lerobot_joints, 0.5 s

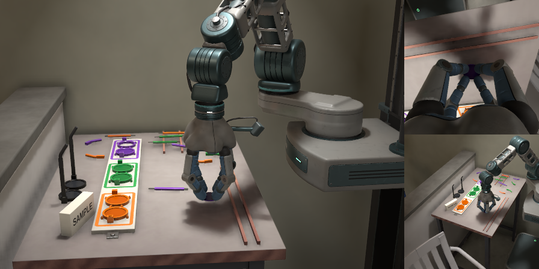R joints 48 -103 32 98 0 50 22, 406 219 46, 0 1 -100, 83 56 0, 23, tips 0 -21 157, 22 0 157, 0 20 157, -20 0 157. Torso joints 545. Base. Camera 540 1222 494, -11 -94 -31, -99 12 0
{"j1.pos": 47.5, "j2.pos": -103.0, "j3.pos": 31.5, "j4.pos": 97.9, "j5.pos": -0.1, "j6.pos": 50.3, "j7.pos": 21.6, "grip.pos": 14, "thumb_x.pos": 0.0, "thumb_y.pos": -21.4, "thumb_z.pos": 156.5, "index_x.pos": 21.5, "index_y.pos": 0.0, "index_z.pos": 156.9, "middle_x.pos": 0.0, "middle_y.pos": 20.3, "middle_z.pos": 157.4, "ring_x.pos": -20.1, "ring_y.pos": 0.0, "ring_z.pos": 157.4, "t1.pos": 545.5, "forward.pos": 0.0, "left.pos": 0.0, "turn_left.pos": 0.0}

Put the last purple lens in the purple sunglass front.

{"j1.pos": 60.7, "j2.pos": -96.7, "j3.pos": 28.8, "j4.pos": 102.4, "j5.pos": 0.2, "j6.pos": 49.0, "j7.pos": -5.1, "grip.pos": 5, "thumb_x.pos": 0.0, "thumb_y.pos": -16.9, "thumb_z.pos": 154.6, "index_x.pos": 13.0, "index_y.pos": 0.0, "index_z.pos": 153.4, "middle_x.pos": 0.0, "middle_y.pos": 11.9, "middle_z.pos": 153.4, "ring_x.pos": -11.6, "ring_y.pos": 0.0, "ring_z.pos": 153.5, "t1.pos": 546.7, "forward.pos": 0.1, "left.pos": 0.0, "turn_left.pos": 0.0}
